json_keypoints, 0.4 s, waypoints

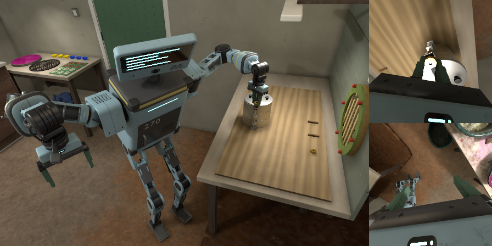R 378 -485 427, 0 0 -100, 0 -100 0, 110. L 290 546 210, 0 1 -100, -99 11 0, 27. Base. Camera 1036 -499 973, -67 47 -58, 61 79 -7
{"right": {"points": [378.2, -485.3, 547.4, 378.3, -420.2, 427.4, 378.3, -550.2, 427.3]}, "left": {"points": [290.1, 545.1, 330.4, 267.1, 548.6, 210.4, 313.8, 543.4, 210.5]}, "base": [0.0, 0.0, 0.000]}

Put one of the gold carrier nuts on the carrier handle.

{"right": {"points": [378.6, -484.6, 548.1, 378.7, -419.6, 428.1, 378.7, -549.6, 428.1]}, "left": {"points": [289.9, 544.6, 327.4, 285.2, 554.5, 207.5, 295.6, 537.4, 207.4]}, "base": [0.2, -0.2, 0.000]}
